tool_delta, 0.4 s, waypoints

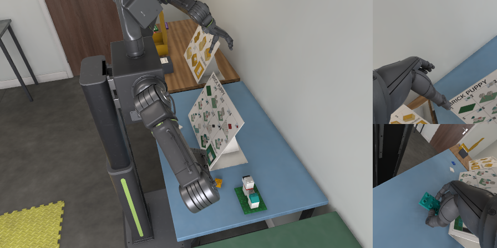R -46 985 805, 0 100 -1, -29 1 96, 16, tips 14 19 91, 14 59 91, 6 37 57, -8 34 52, -17 33 46. L 124 589 1169, 0 100 0, -97 0 -23, 81, tips 13 10 103, 18 -89 104, 3 -90 105, -11 -90 102, -24 -88 86. Base. Camera 1020, -4 66 75, 100 6 0

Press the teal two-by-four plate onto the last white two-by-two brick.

R417426439505502504485t500503499i501495499m500500497r500500498l500501498 L500500500 B500500500
